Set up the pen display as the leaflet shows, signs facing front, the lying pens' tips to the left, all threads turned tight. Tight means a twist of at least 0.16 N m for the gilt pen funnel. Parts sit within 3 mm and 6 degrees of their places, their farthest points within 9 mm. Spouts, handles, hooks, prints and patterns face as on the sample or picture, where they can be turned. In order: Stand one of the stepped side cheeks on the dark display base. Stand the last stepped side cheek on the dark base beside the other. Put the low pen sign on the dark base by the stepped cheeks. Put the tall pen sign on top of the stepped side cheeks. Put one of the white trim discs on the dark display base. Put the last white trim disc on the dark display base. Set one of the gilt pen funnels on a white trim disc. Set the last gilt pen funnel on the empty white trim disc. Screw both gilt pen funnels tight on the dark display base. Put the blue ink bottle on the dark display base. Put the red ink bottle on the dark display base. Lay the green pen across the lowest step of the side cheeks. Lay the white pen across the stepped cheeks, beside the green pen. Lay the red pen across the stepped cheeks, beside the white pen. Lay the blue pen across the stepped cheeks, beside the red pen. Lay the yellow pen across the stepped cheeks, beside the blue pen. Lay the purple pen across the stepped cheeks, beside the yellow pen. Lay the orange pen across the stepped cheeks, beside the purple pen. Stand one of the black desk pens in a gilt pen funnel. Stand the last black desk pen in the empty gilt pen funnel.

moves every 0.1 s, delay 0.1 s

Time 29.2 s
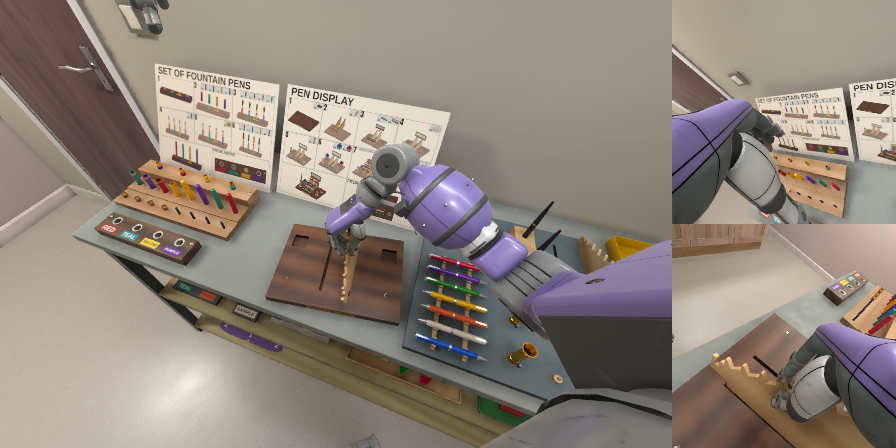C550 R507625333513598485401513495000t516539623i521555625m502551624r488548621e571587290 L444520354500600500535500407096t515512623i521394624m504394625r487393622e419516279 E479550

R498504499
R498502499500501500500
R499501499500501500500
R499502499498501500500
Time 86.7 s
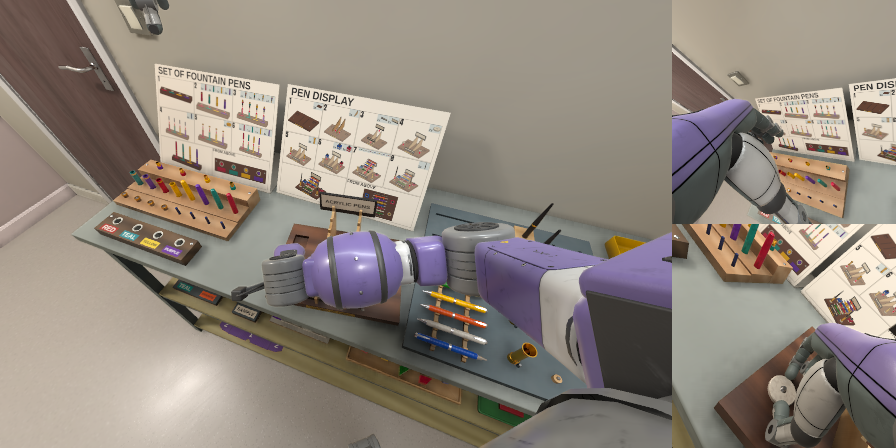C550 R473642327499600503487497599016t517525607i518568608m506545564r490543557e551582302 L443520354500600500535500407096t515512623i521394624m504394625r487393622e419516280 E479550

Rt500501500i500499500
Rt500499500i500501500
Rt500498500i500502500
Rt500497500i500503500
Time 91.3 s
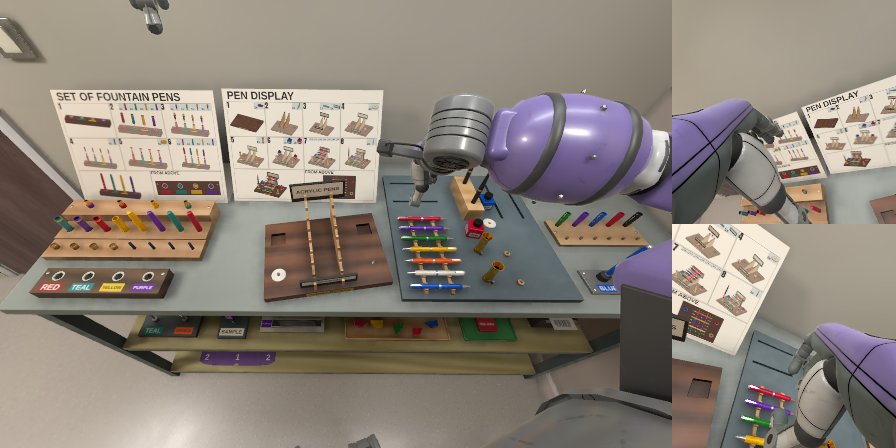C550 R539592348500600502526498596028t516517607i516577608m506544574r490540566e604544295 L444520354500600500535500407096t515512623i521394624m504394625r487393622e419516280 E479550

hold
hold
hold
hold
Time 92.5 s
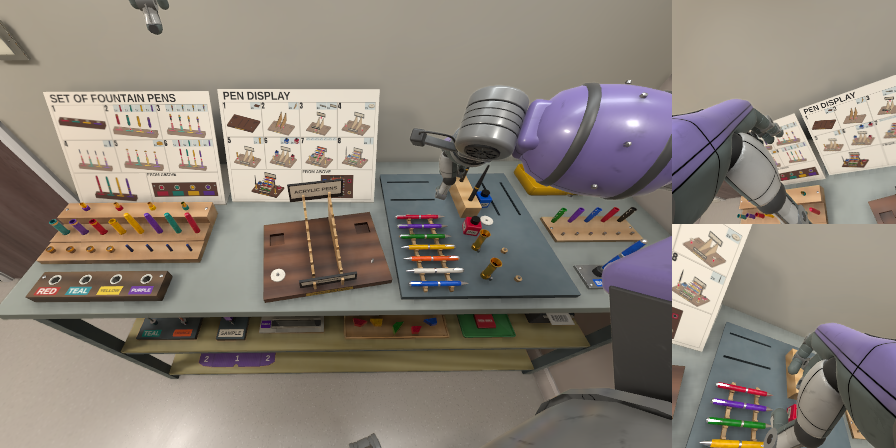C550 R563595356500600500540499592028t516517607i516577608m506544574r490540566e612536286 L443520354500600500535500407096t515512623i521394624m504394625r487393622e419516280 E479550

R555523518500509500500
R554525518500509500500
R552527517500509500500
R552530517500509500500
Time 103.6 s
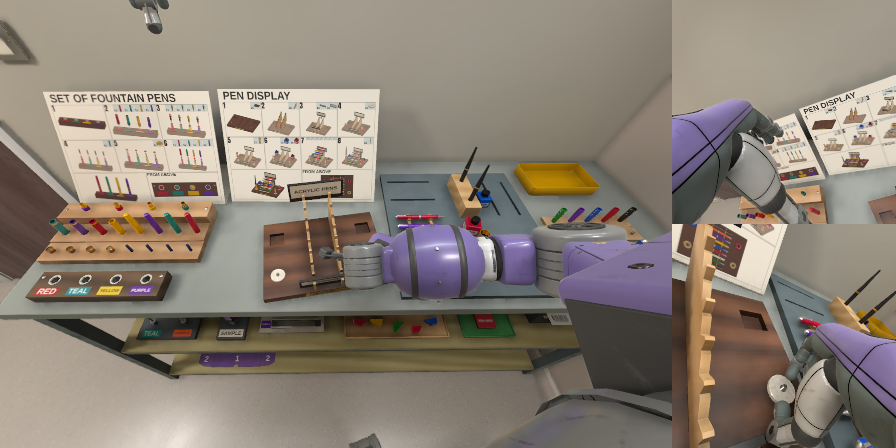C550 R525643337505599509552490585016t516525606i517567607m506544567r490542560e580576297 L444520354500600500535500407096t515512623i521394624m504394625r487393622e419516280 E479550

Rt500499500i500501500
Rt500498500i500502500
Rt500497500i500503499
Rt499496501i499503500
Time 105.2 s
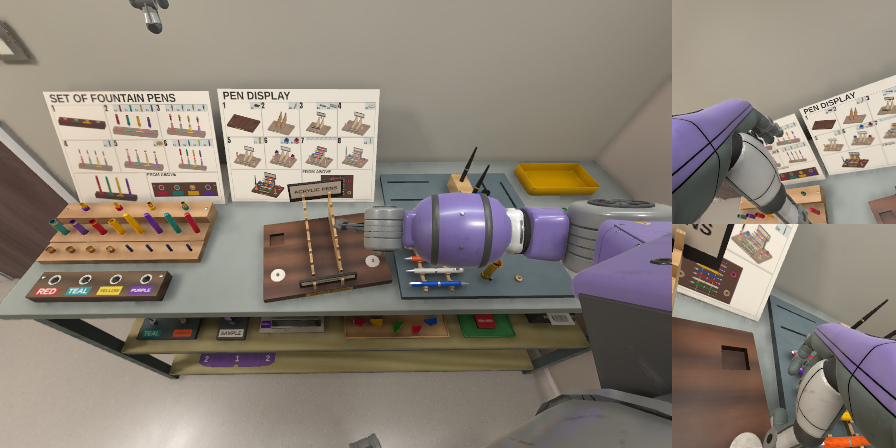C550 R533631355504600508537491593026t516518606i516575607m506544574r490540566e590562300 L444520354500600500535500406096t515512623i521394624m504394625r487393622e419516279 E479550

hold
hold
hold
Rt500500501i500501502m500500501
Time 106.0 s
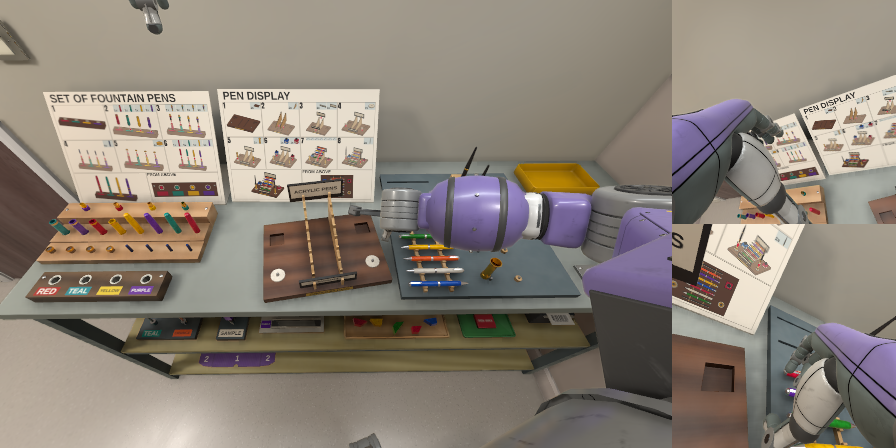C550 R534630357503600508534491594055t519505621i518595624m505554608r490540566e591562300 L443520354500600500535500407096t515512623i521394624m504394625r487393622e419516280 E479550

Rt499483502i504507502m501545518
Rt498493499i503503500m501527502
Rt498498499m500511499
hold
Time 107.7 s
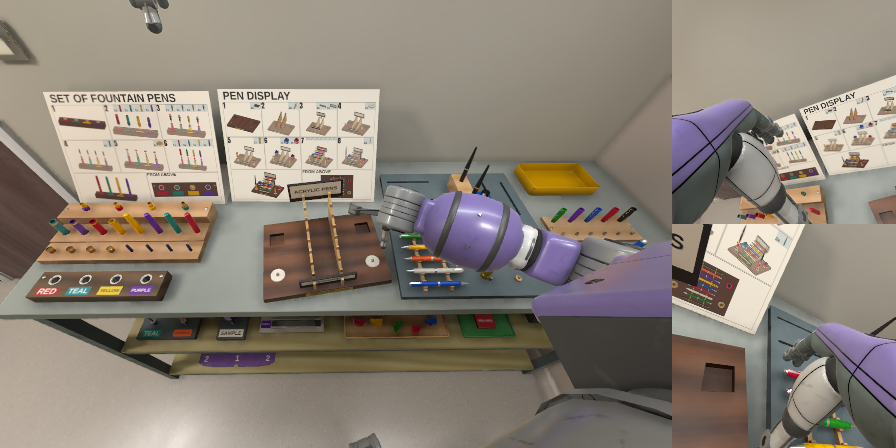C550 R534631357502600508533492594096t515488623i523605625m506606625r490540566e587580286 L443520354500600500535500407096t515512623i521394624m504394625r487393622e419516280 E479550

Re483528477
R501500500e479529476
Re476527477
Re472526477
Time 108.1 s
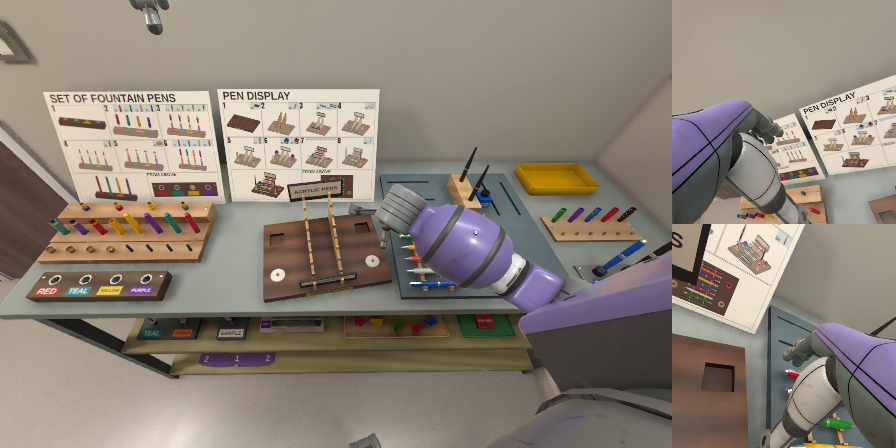C550 R534630357502600508533492594096t515488623i523605625m506606625r490540566e578592277 L443520354500600500536500407096t515512623i521394624m504394625r487393622e419516280 E479550

Re468523477
R500500500e469519480
Re480511488
R500501499500501499500
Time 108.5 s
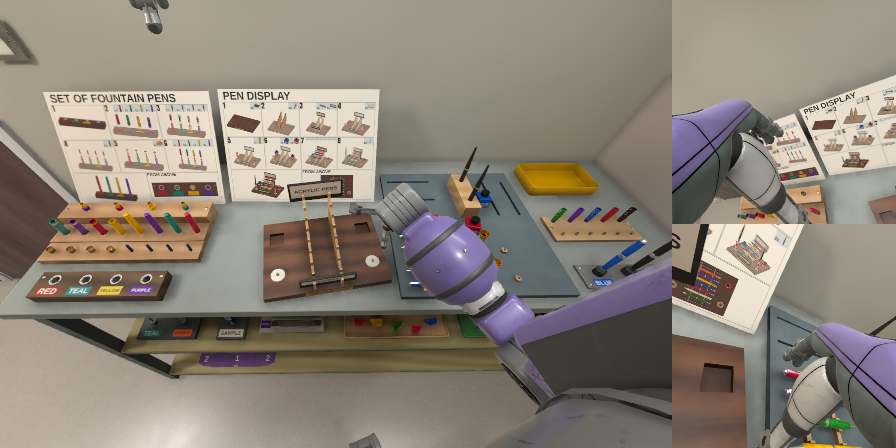C550 R534630357502600508533492594096t515488623i523605625m506606625r490540566e567600269 L443520354500600500535500407096t515512623i521394624m504394625r487393622e419516280 E479550

R500500500
hold
hold
R505494499500497500500t500505501i500495500m500494500
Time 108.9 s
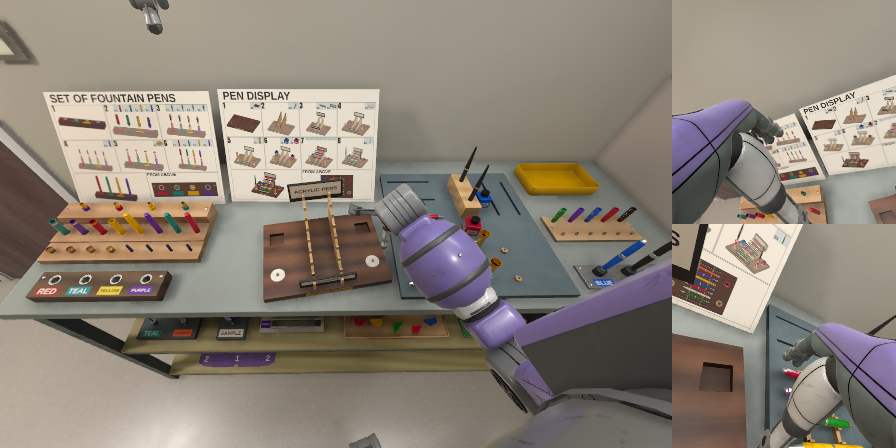C550 R534631357503600508534492594096t515488623i523605625m506606625r490540566e566600269 L443520354500600500535500407096t515512623i521394624m504394625r487393622e419516280 E479550

R513489498500494500500t500510501i500489500m500489500
R527485496500488500500t500511501i500490500m500488500
R540484494498480500500t500513500i501493499m500488500
R552484492497471500500t500512500i501493499m500488500
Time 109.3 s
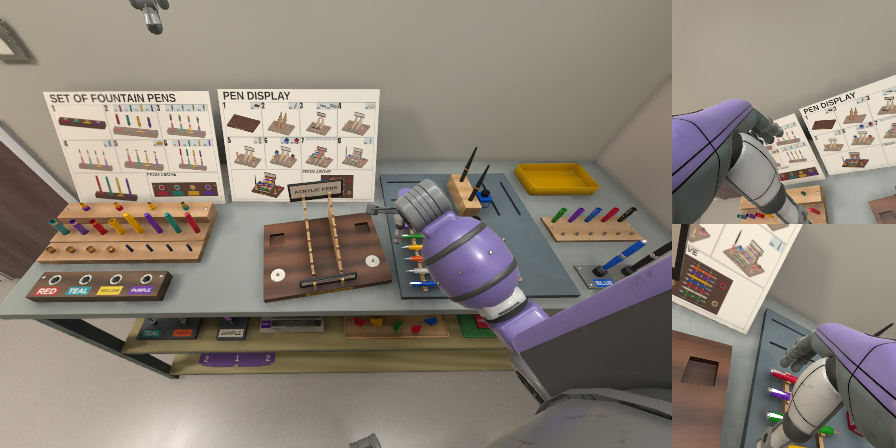C550 R545625356502600507517492598077t515500624i523592626m506593625r490540566e580595266 L443520354500600500535500407096t515512623i521394624m504394625r487393622e419516280 E479550

R556487491497464500500t500512500i500489500m500488500
R552490492497461500500t500513500i500488500m500488500
R546493493498461500500t500512500i500488500m500488500
R540495494498461500500t500510500i500489500m500490500e536448501
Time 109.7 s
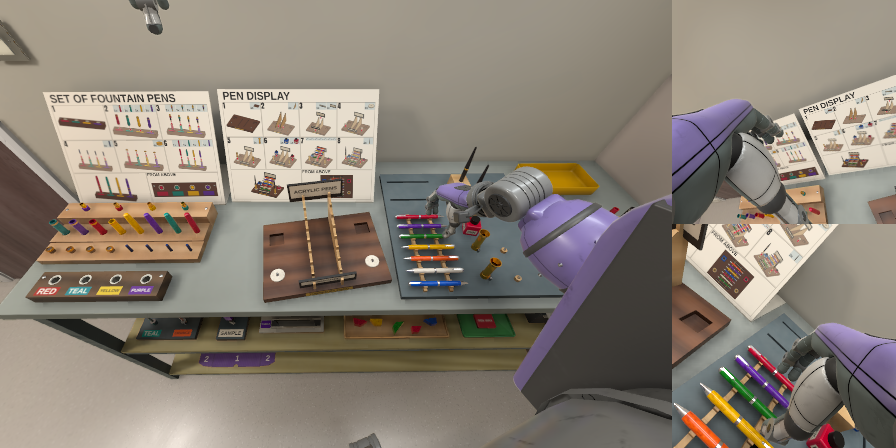C550 R566620352499600504463496593047t515516624i524579625m506577625r490540566e608572261 L443520354500600500535500407096t515512623i521394624m504394625r487393622e419516280 E479550

R536497495498461499500t500502500i500495500m500495500e519465508
R534498496498459499500t500502500i500496500m500497500e507480515
R530500496499456499500t500499500i500499500m501500500
R528500496499452499500t501509498i499494499m500495499r500500499
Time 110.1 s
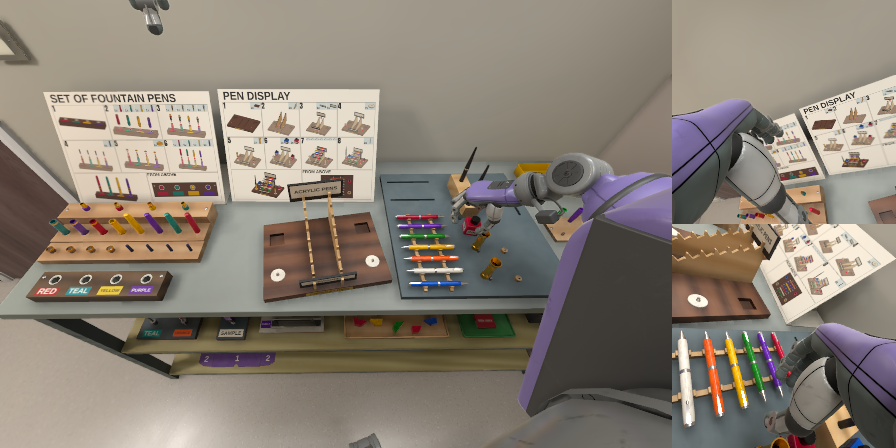C550 R581619350499600501417499556037t515520624i524572625m506571625r490540566e612562266 L443521354500600500535500407096t515512623i521394624m504394625r487393622e419516280 E479550

R525501496499451499500t500502500i500499500m500499500r500500501
R522502497499453499500t500506499i500497499m500497499r501500500
R516502498500462499500t499498501i500502501m500502501r500500501
R509502498499474499500
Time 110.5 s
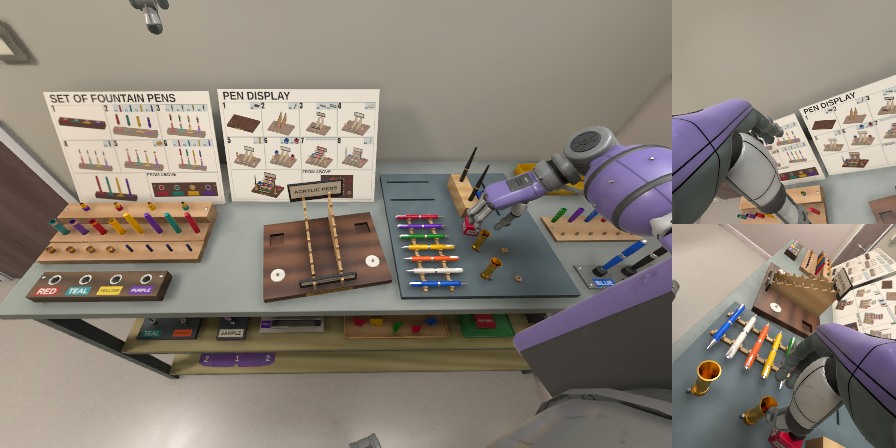C550 R590620349499600501400499495029t515525624i523569625m506569625r490540566e606561282 L443520354500600500536500407096t515512623i521394624m504394625r487393622e419516279 E479550

R504502498499486499500
hold
hold
hold
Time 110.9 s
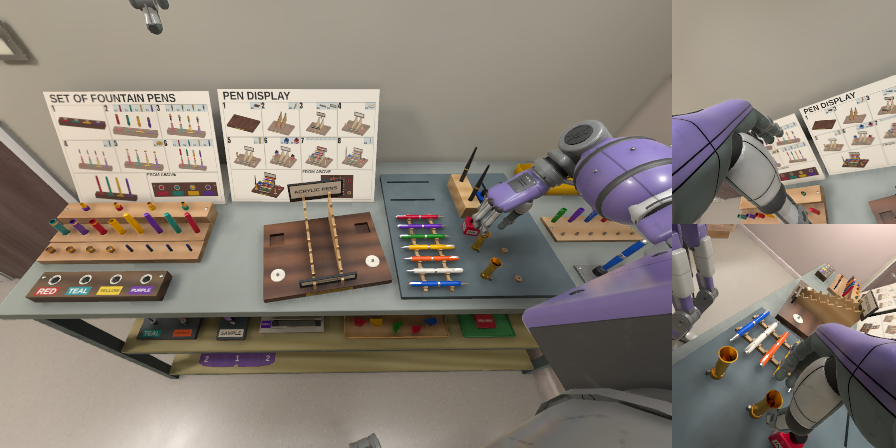C550 R591620348500600500402500482033t515523624i523571626m506571626r490540566e604561286 L443520354500600500535500407096t515512623i521394624m504394625r487393622e419516280 E479550

R499506501
R498513502
R498519501
R499521501t500504500i500495500m500496500
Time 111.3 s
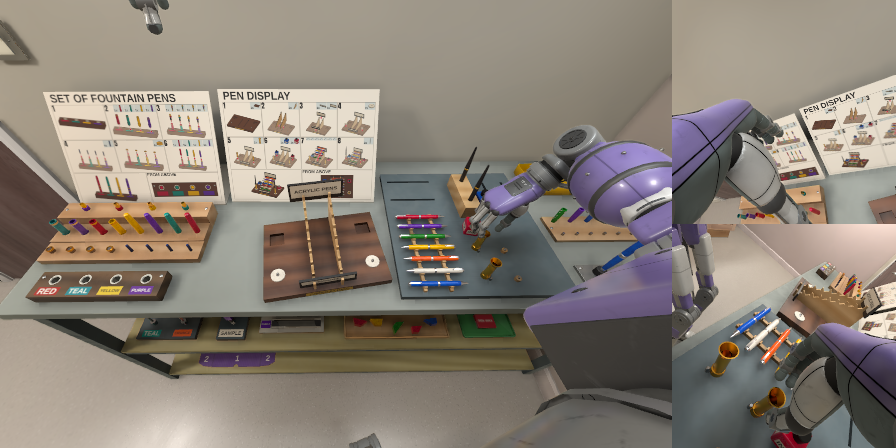C550 R591625348500600500402500483033t515523624i523571626m506571626r490540566e602563287 L443520354500600500535500407096t515512623i521394624m504394625r487393622e419516280 E479550

R499520500t500506500i500493500m500494500
R500515500i500493500
R500508500t500505500i500493500m500494500
R500503500t500505500i500493500m500494500
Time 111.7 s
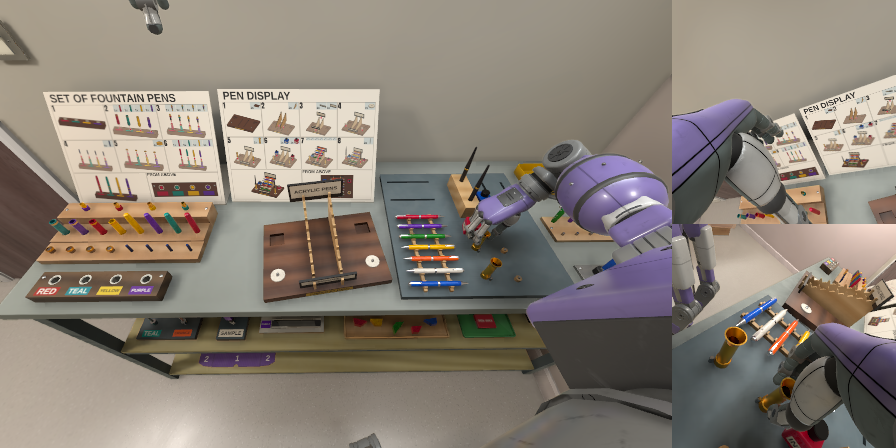C550 R591631349500600500402500483020t515529624i523563626m506564626r490540566e599566288 L443520354500600500535500407096t515512623i521394624m504394625r487393622e419516280 E479550

Ri500493500m500494500
Rt500505500i500492499m500494499
Rt500503500i500492499m500494499
Rt500503499i500497499m500498499
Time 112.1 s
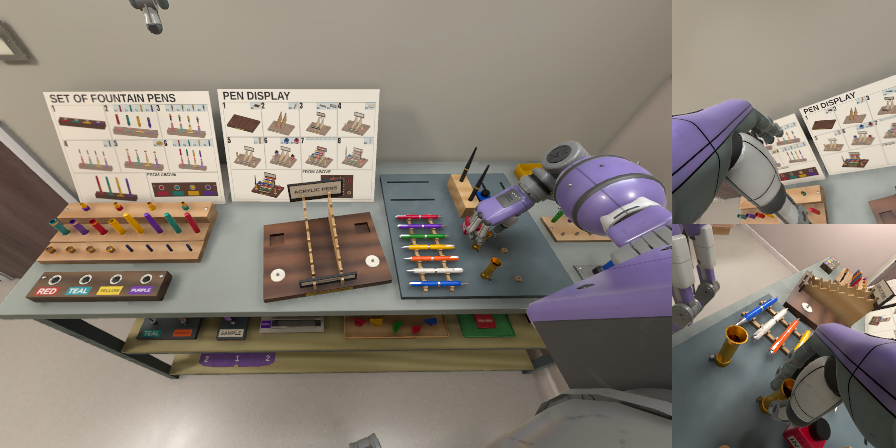C550 R591631348500600500402500483011t515531625i524555626m506558626r490540566e599566288 L443520354500600500535500407096t515512623i521394624m504394625r487393622e419516280 E479550

Rt501509497i499497498m500498498r500500498
R500499500t502514496i499497498m500496498r500500497
R500494500t502513496i499495498
R500489500i499494498m499494498r500500497
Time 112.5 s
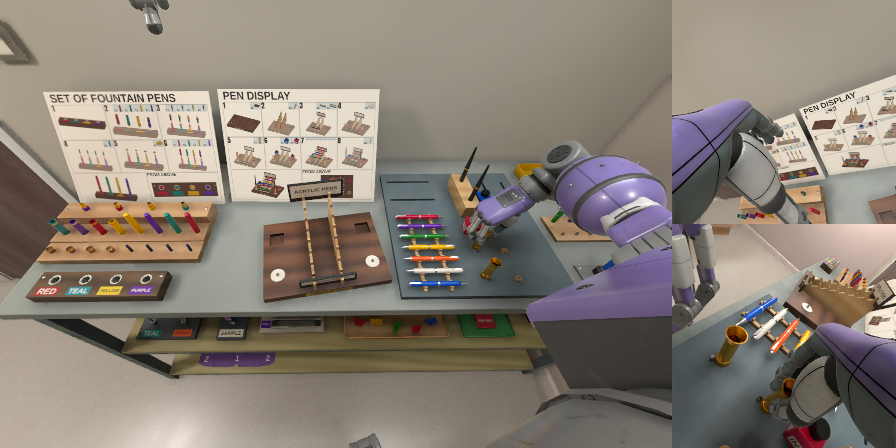C550 R591630348500600500402500483009t515534624i524556626m507559626r490540563e599565288 L443520354500600500535500407096t515512623i521394624m504394625r487393622e419516279 E479550

R496484499500499500500i498493498m499493497r500500497
R488482498
R472481496500499500500r500500497
R455482492500499500500
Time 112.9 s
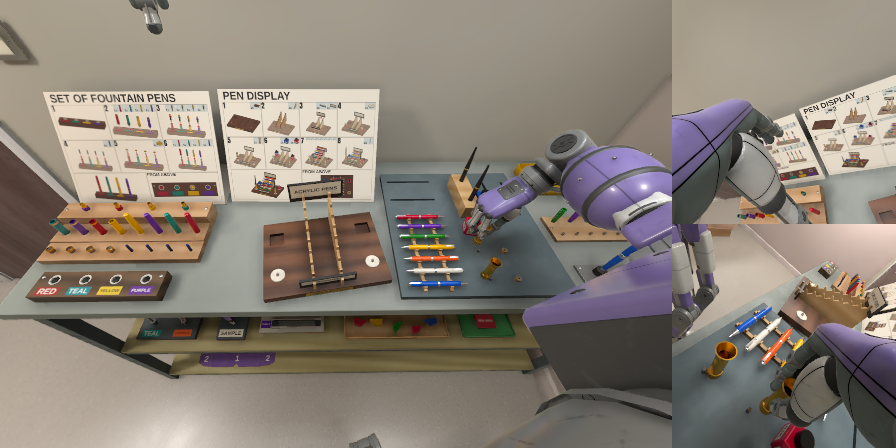C550 R585623348501600501402501481008t515533624i524555626m506558625r490540560e603564285 L443520354500600500535500407096t515512623i521394624m504394625r487393622e419516280 E479550

R443485490500498500500r500501497
R438488489500498501500
R435490489500498501500
R434492489500498501500r500501498
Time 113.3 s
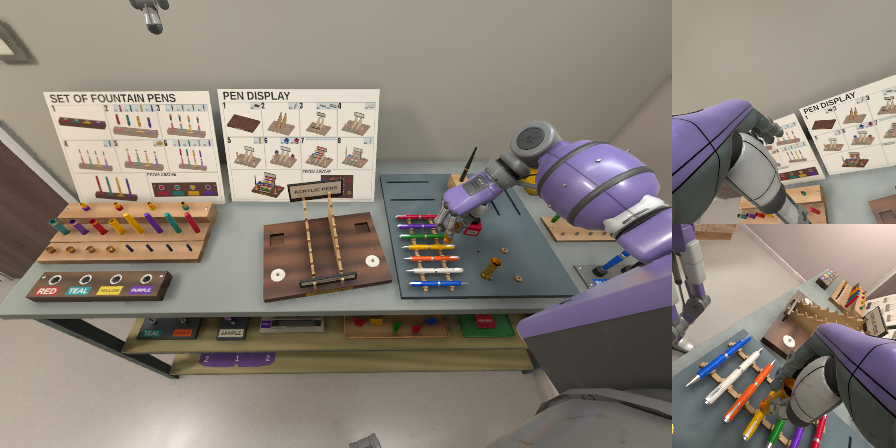C550 R560618343501600500402501478008t515533624i524555626m506558625r490541558e602567283 L443520354500600500536500407096t515512623i521394624m504394625r487393622e419516280 E479550

R434493490500498501500
R436495490500497501500
R434496489500497501500
R433496489500498501500
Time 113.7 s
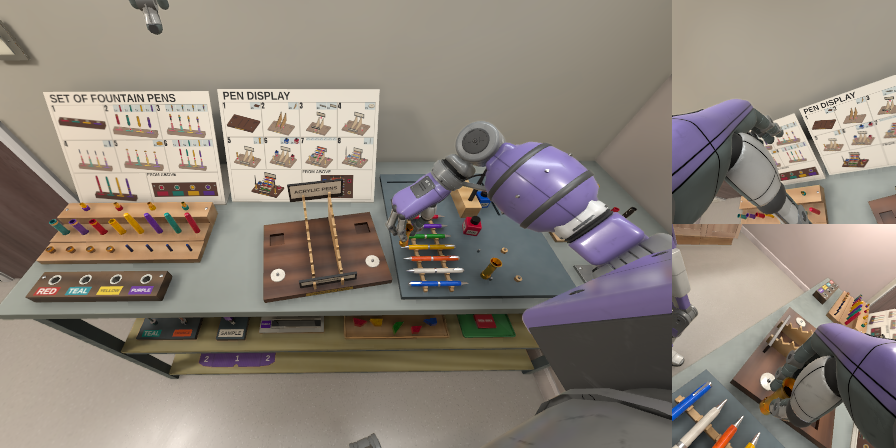C550 R532616339501600500403501475008t515533624i524555626m506558625r490542556e593574288 L443520354500600500536500407096t515512623i521394624m504394625r487393622e419516280 E479550

R434497489500498501500
R436498489500498501500
R435500489500497501500
R435501489
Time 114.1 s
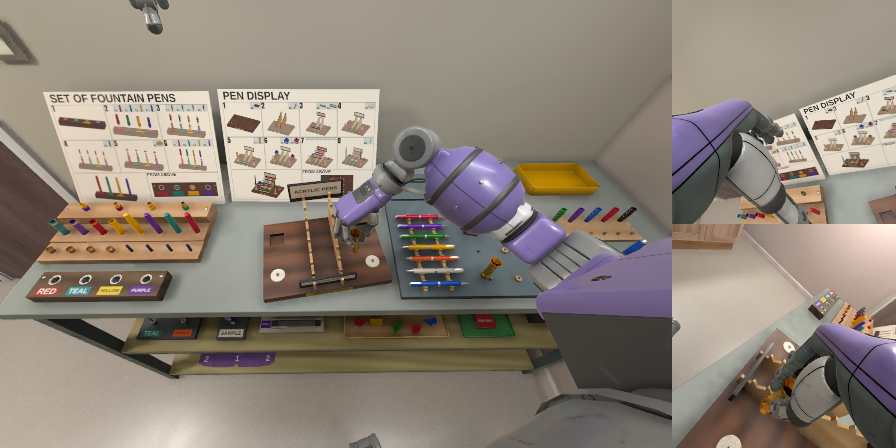C550 R504615334500600500404500471008t515533624i524555626m506558625r490542556e577580295 L443520354500600500536500407096t515512623i521394624m504394625r487393622e419516280 E479550

R436503489500498500500
R436505489501498500500
R440510490501498501500
R448515491500498501500
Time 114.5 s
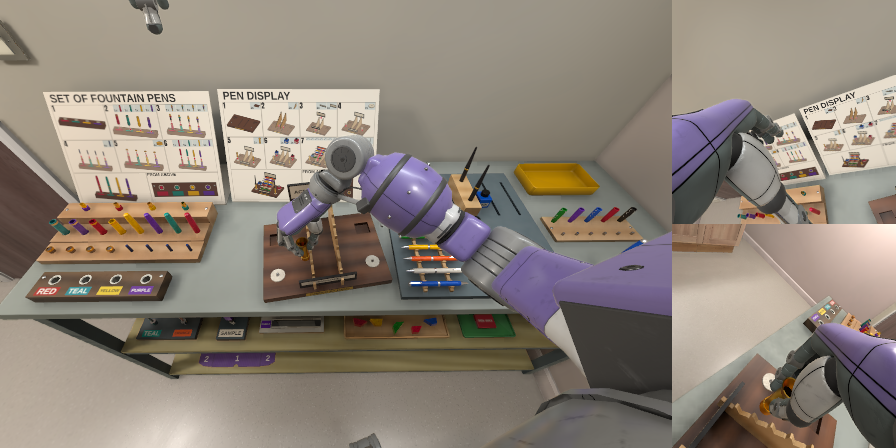C550 R477617330500600500405500469008t515533624i524555626m506558625r490542556e557584299 L443520354500600500536500407096t515512623i521394624m504394625r487393622e419516280 E479550

R464518494
R482517497501499500500
R495511499
hold
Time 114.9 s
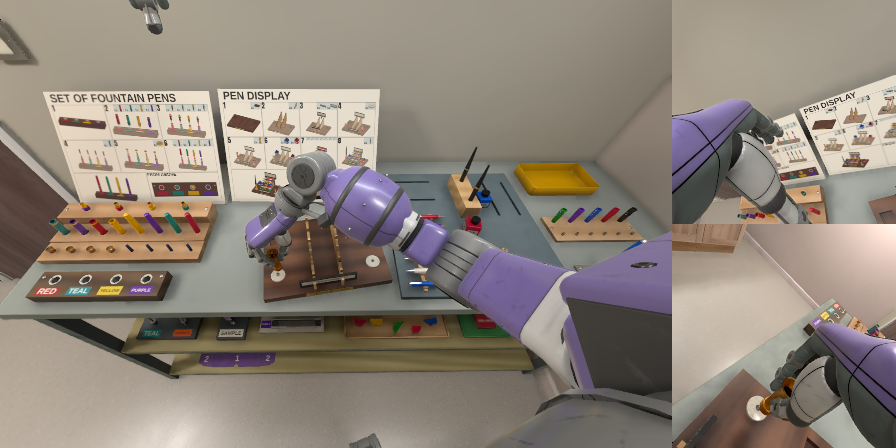C550 R467624328501600500406501467008t515533624i524555626m506558625r490542556e548586299 L444520354500600500535500407096t515512623i521394624m504394625r487393622e419516280 E479550

hold
hold
R500503499498500502500
R499506499496500503500
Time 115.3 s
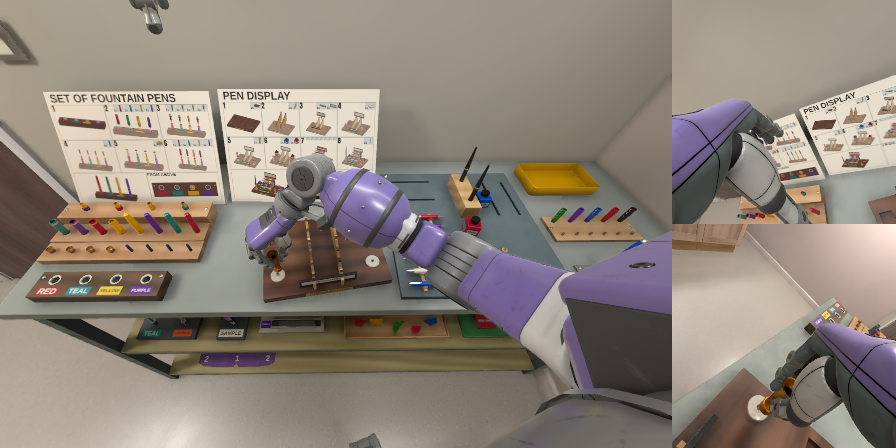C550 R467624328499600500406499467008t515533624i524555626m506558625r490542556e548586299 L444520354500600500535500407096t515512623i521394624m504394625r487393622e419516280 E479550

R499508499
R500507499
R500507500
R500506500500502500500
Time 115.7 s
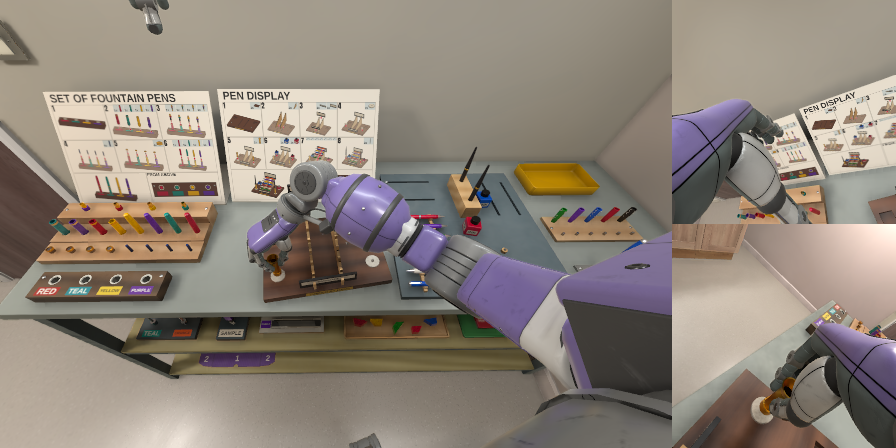C550 R466628328498600497406497467008t515533624i524555626m506558625r490542556e548587298 L443520354500600500535500407096t515512623i521394624m504394625r487393622e419516280 E479550

R500503500500511501500
R500501500500521501500
R500500500500532500500
R500500500500540500500
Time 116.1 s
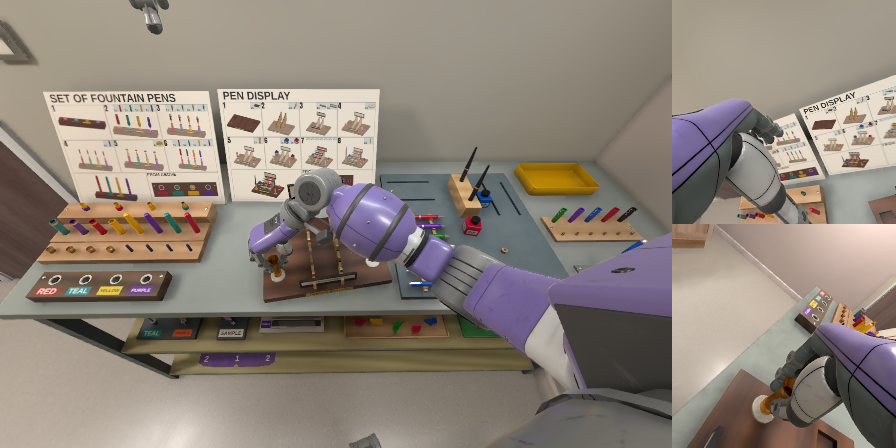C550 R466628328497600498400497494008t514533624i524555626m506558625r490542556e551591293 L443520354500600500535500407096t515512623i521394624m504394625r487393622e419516280 E479550

R500500500500544500500
R500500500500544501500
R500500500500544501500
R500499500500544500500e481516469
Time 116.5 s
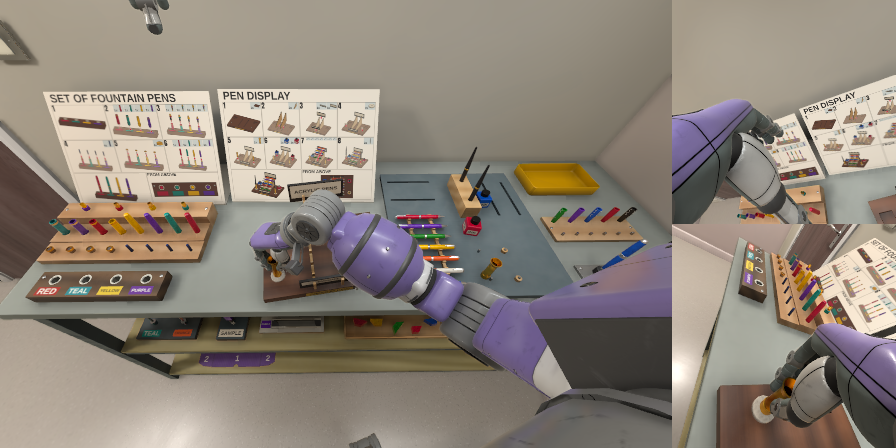C550 R466629328496600500421496561008t514534624i524555626m506558625r490542556e551599280 L443520354500600500535500407096t515512623i521394624m504394625r487393622e419516280 E479550

R500499501500545500500e482508484
R499500501500545500500e485501500
R499500500500544500500e482496510
R499499501500543500500e475495509
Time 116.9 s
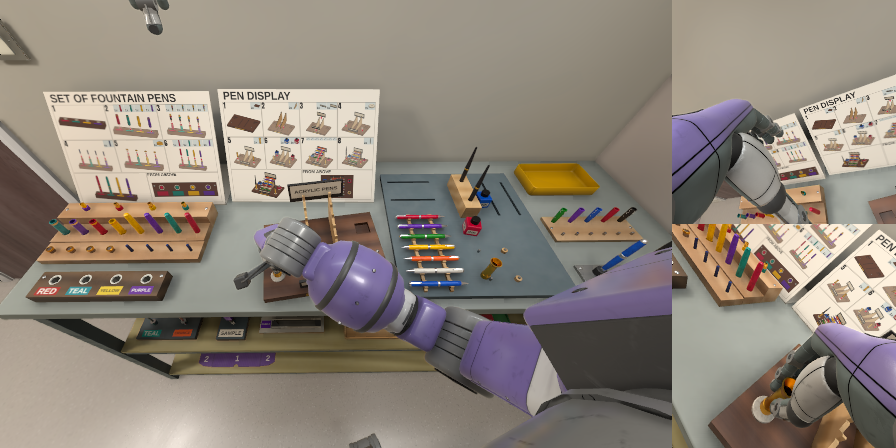C550 R466629328497600502466497594008t514534624i524555626m506559625r490542556e544600277 L443520354500600500536500407096t515512623i521394624m504394625r487393622e419516280 E479550

R500499501500537500500
R500499501500528500500
R500499500500516500500
R500499500500506500500
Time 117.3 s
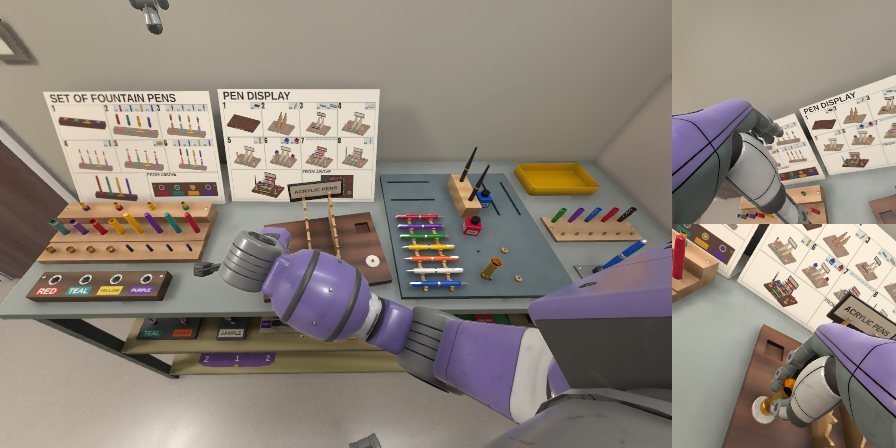C550 R466629328498600503507497600008t514533624i524555626m506558625r490542556e534600276 L443520354500600500536500407096t515512623i521394624m504394625r487393622e419516280 E479550

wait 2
Rt502509498i499495498m500496498r500501500
Rt501503499i500498499m500498499r500501500
Rt500499500i500501500m500501500r500499500
Rt500499500i500502500m500501500r500499500
Rt500499500i499502500m500502500
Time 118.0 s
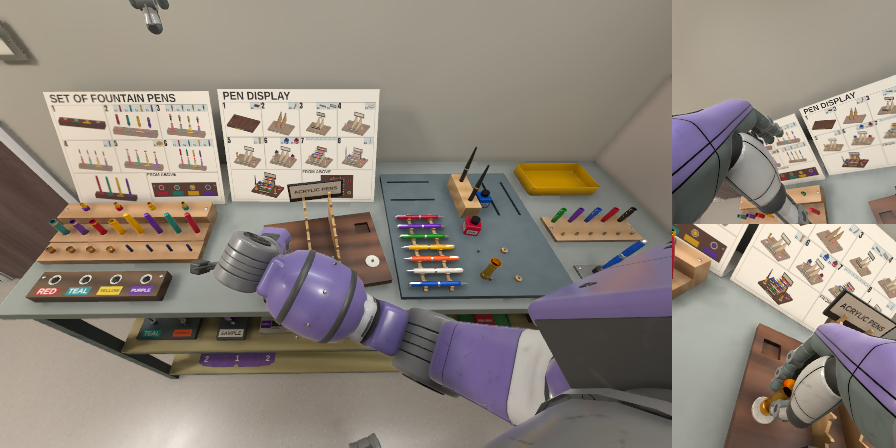C550 R466629328498600503508497600013t514531624i524557626m506561626r490542556e533600276 L443520354500600500535500407096t515512623i521394624m504394625r487393622e419516280 E479550

Rt500498500i500502500m500502500
Rt501495500i500507500m500506500r500500502
Rt501491500i500514500m500510500r500499505
Rt501493500i500512500r500499506
Rt500497500r500499506
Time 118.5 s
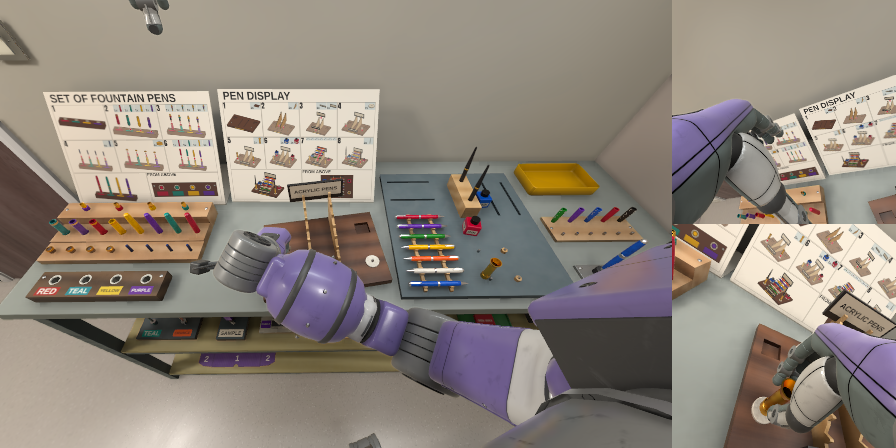C550 R466628328498600503508497600032t515523624i524570626m506570626r490541561e533600276 L443520354500600500535500407096t515512623i521394624m504394625r487393622e419516280 E479550

Ri500502500r500499505
hold
R500499500r500500502
R500492500
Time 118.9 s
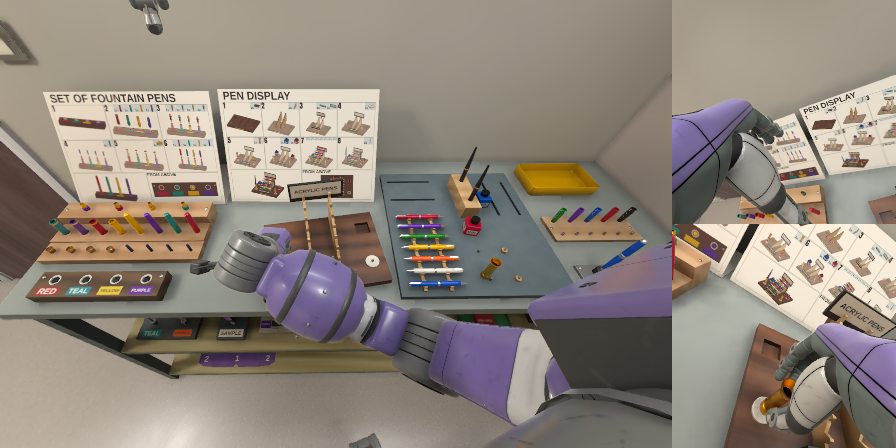C550 R466628328498600503508497600032t515523624i524571626m506571626r490540565e533600276 L443520354500600500535500407096t515512623i521394624m504394625r487393622e419516280 E479550

R501483501t500499500
R506476505500501500500
R515475510500502500500e505495513
R532481519500504499500e518496514
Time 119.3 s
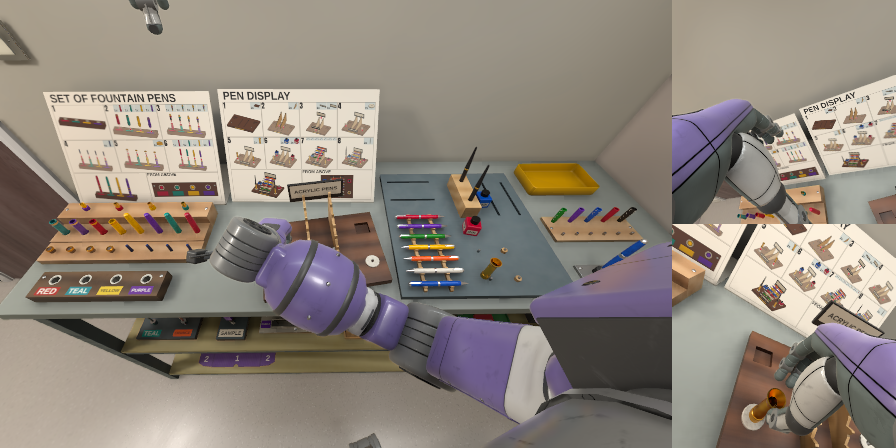C550 R468620330498600503509497600033t515523624i524571626m506571626r490540566e534599279 L443520354500600500535500407096t515512623i521394624m504394625r487393622e419516280 E479550

R547488528500507499500e528497512
R555493531499508500500e534498508
R559496529499509500500e537498506
R561497525499509500500
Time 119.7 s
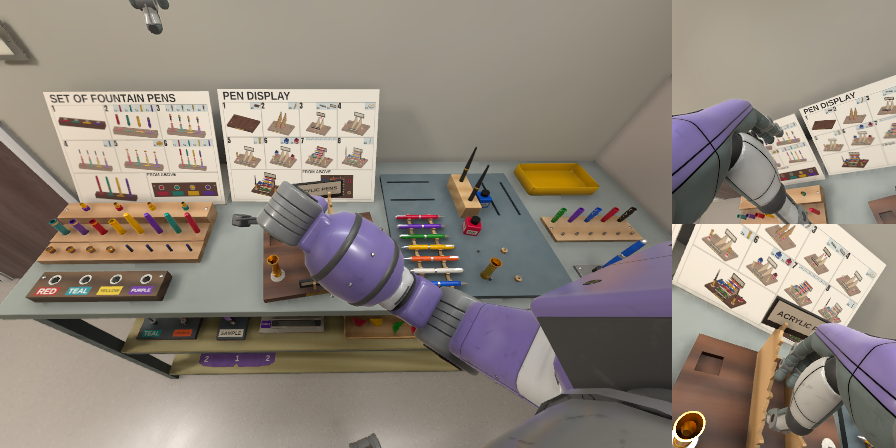C550 R490616342498600503520498598033t515523624i524571626m506571626r490540566e547597283 L443520354500600500535500407096t515512623i521394624m504394625r487393622e419516279 E479550

R565498522500509499500
R565499517500509499500
R565500512499510499500
R566501506499510500500e542493488
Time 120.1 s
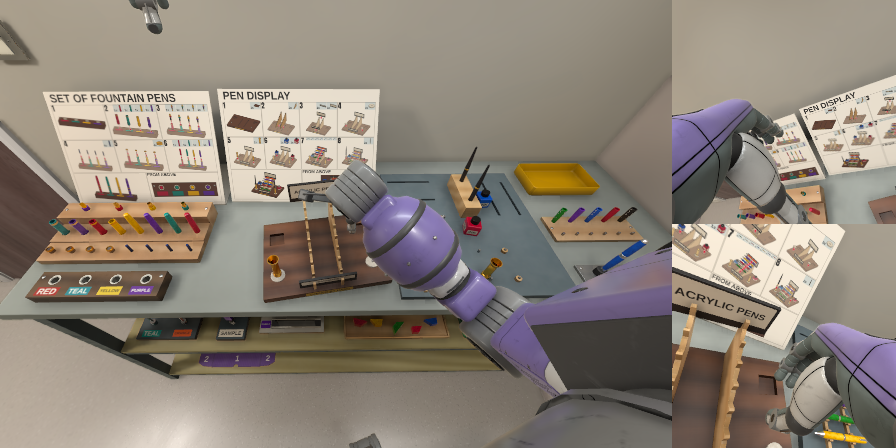C550 R518615349499600502533498594033t515523624i524571626m506571626r490540566e564596280 L444520354500600500535500406096t515512623i521394624m504394625r487393622e419516280 E479550

R567501501500510500500e545491483
R566502495500509499500
R566503491499509499500
R565504485499510499500
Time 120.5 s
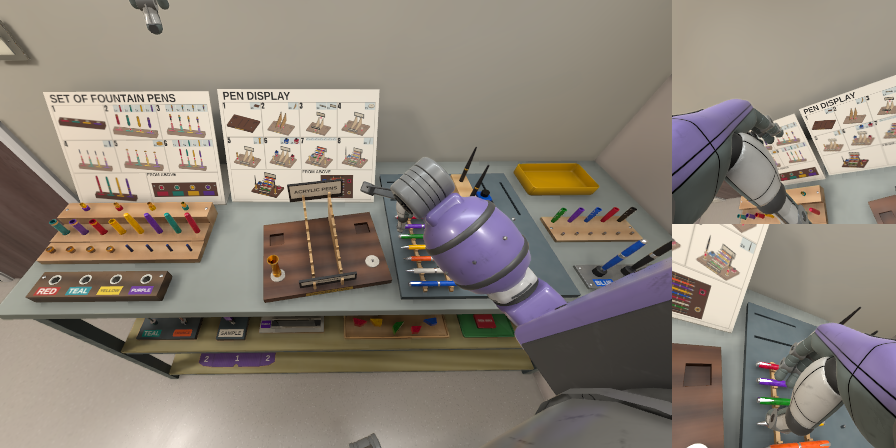C550 R549616347499600501547499588033t515523624i524571626m506571626r490540566e582593271 L443521354500600500535500407096t515512623i521394624m504394625r487393622e419516280 E479550

R562504481499510500500
R562505476499509500500
R561506472499509499500
R555506471500508499500
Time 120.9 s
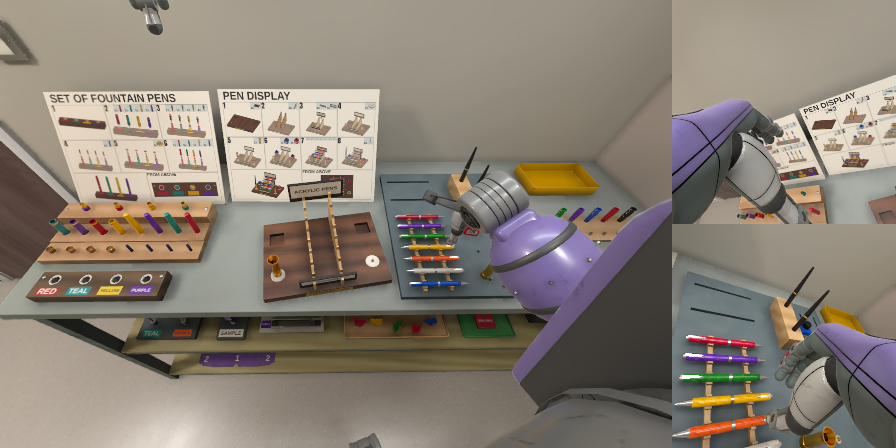C550 R572618338499600500557500582033t515523624i524571626m506571626r490540566e595588254 L443520354500600500535500407096t515512623i521394624m504394625r487393622e419516280 E479550

R550507471500507499500
R536506477499505499500
R523505485499504499500e505494480
R510503493e503496491
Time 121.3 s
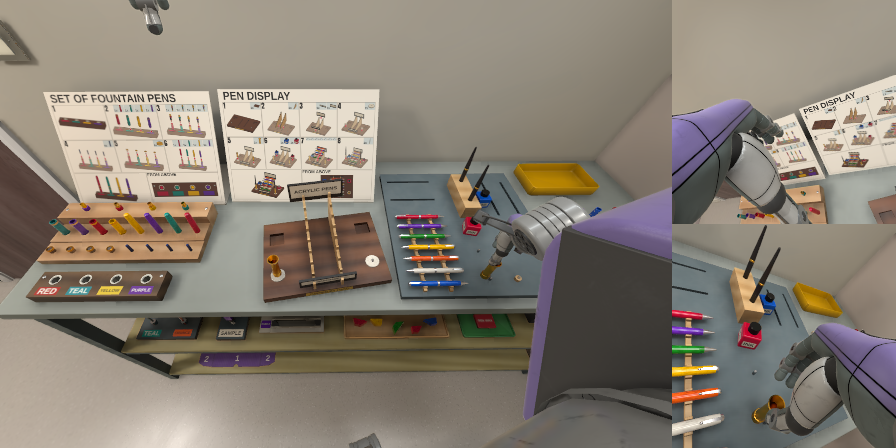C550 R588620328500600500564500577033t515523624i524571626m506571626r490540566e600584239 L443520354500600500535500407096t515512623i521394624m504394625r487393622e419516280 E479550

hold
R500500500
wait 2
Lr500502500
Li501500500m501500500r500520501
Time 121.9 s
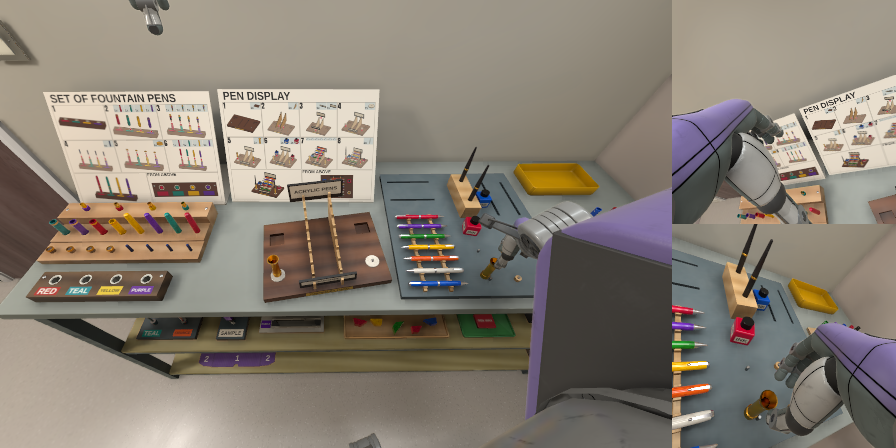C550 R589621328500600500564500577033t515523624i524571626m506571626r490540566e600584238 L443521354500600500536500407096t515512623i521394624m504394625r487394622e419516280 E479550

Li502500500r501552487
Li502500500m502500500r502562457
Lr502541447
hold
